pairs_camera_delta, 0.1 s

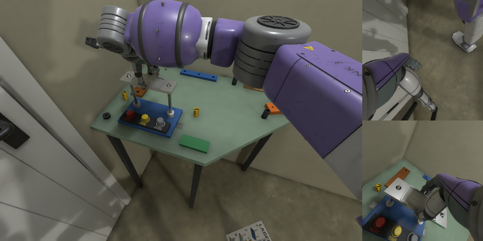R -112 -137 557, 0 64 77, 33 -72 61, 50, tips 15 15 124, 23 80 125, 6 80 125, -10 43 56. L -286 798 511, 0 99 17, 28 17 -95, 96, tips 15 12 123, 21 -106 124, 4 -106 125, -13 -107 122. Base. Head -16 50. Camera 1308, 0 -64 -77

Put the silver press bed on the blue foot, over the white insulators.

R: position x=+0 y=+18 z=+22 grip=-15 thumb thumb_x=+2 thumb_y=+30 thumb_z=-7 index index_x=-1 index_y=-15 index_z=-2 middle middle_x=+0 middle_y=-15 middle_z=-4 ring ring_x=+0 ring_y=+0 ring_z=+0 | L: position x=+0 y=+0 z=+0 | base forward=+0 left=+0 turn_left=+0.0
